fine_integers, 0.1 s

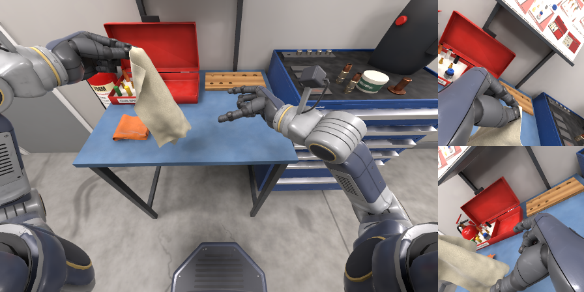R 442 -23 1085, 21 93 -30, 97 -22 -1, 68, tips 15 -9 124, 15 104 124, 6 43 74, -10 40 66, -21 39 60. L 479 183 1191, 41 -88 -26, -91 -42 0, 0, tips 16 -39 125, 18 -53 126, 7 -45 63, -10 -43 56, -22 -42 51. Base. Head 0 52. Camera 108 0 1340, 61 0 -79, 0 -100 0
44207,-2275,108472,-16198,-12837,-11819,6818,1487,-936,12364,1532,10416,12408,628,4348,7445,-1000,4034,6606,-2138,3933,5974,47915,18310,119099,17506,-11237,13447,0,1556,-3924,12548,1790,-5279,12611,656,-4483,6269,-979,-4269,5555,-2194,-4172,5052,0,0,0,-8,9066

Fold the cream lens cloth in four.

43717,-1086,109618,-16342,-12525,-11783,4723,1485,569,12420,1523,8921,12519,628,4371,7443,-1007,4085,6595,-2121,3929,5996,47924,18347,119076,17499,-11229,13449,0,1588,-5492,11990,1835,-3859,12047,659,-4473,6270,-988,-4289,5529,-2134,-4110,5107,1,-2,0,-10,9066
